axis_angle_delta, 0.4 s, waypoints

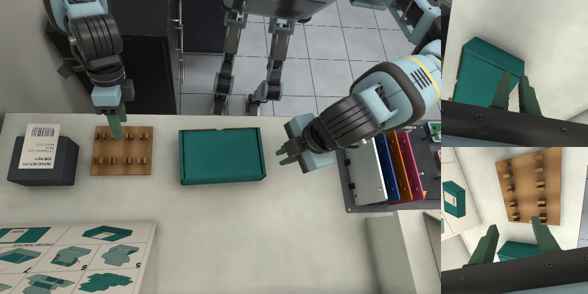R 581 -378 124, 45 7 -89, -87 -16 -46, 52. L 614 14 133, 3 -21 -98, 91 41 -5, 14. Base. Camera 815 -180 724, -33 7 -94, -9 99 10

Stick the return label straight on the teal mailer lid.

right position: -1.0 -16.4 -1.9; rotation: 0.14 -0.99 -0.06 14.6; gripper: 4.8
left position: 0.0 0.0 -0.1; rotation: 0.77 0.64 0.02 0.1
base: 0.0 0.0 0.0
